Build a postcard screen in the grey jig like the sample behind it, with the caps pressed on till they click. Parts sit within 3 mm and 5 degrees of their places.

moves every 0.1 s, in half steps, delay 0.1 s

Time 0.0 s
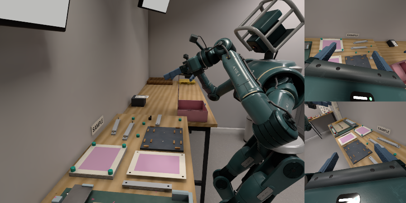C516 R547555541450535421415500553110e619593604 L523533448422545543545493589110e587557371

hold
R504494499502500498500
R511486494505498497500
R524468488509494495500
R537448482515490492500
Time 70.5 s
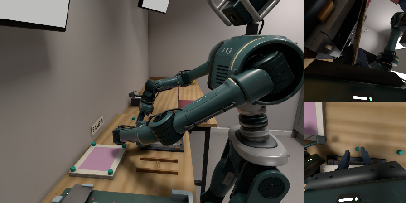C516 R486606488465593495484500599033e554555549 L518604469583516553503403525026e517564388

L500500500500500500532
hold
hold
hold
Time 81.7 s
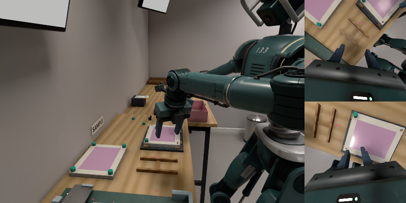C516 R534594469467593485460500591033e579557547 L520580409487594532593500537062e566525328

hold
hold
hold
hold
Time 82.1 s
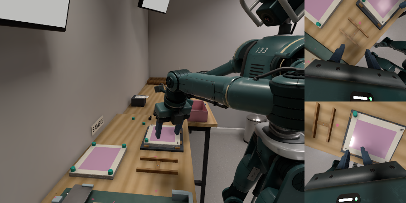C516 R532594469467593485460500591033e578557547 L519580409488594532593500537062e566525328

hold
R490500511500504500500
R480498525500508500500
R462498549500514502500
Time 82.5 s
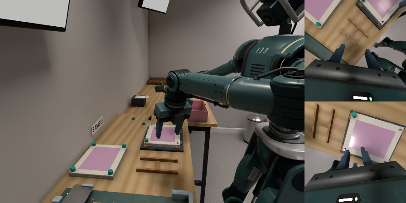C516 R531594472467593486462500593033e579556548 L519580409488594532593499537062e566525328

R447498568500518502500
R436498583497522504500
R431498592497526504500
R430502594499528504500
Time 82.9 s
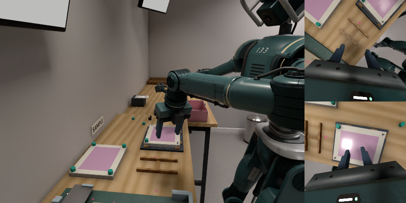C516 R518594488464593491477501597033e583553554 L519580409488594532593500537062e566525328

R428502596501526504500
R430506596501526506500
R430508596501526506500
R432512596501526506500
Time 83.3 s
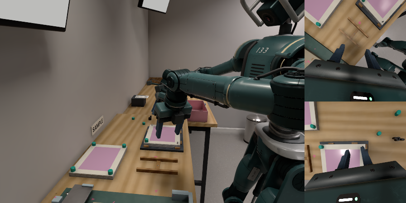C516 R503595508460592498496500600033e584551556 L519580409488594532593500537062e566525328

R432512596501526506500
R432516594501526506500
R432520594501526506500
R434524595501526506500
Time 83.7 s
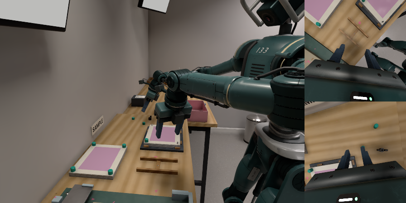C516 R489599528458590506515500599033e582551555 L519580409488594532593500537062e566525328

R435526593501526506500
R437526587503524505500
R445524576503522505500
R461518556501516504500
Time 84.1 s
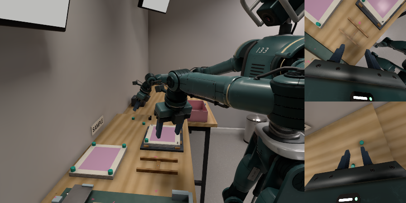C516 R476605546457589515532499595033e575550548 L519580409488594532593500537062e566525328

R476512535501510504500
R487504516
hold
hold
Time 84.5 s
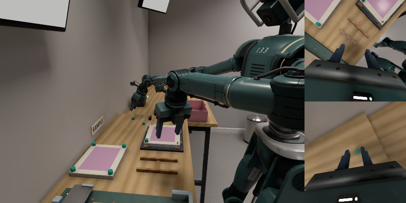C516 R473607551456588517536500593033e572549545 L519580409488594532593500537062e566525328

hold
R500502500
hold
R500504500
R500514498
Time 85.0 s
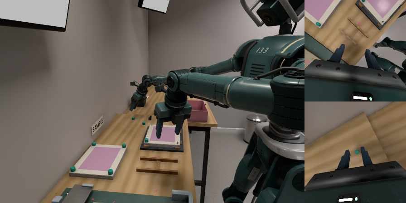C516 R473607551456588517536499593033e572549545 L519580409488594532593499537062e566525328

R500528498
R500550498500502498500
R502566500
R502558500
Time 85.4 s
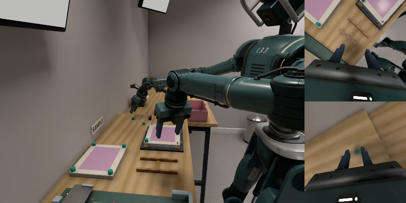C516 R473615550457589517536499593033e571552541 L519580409488594532593500537062e566525328

R502540502502500500500
R500518500
hold
hold
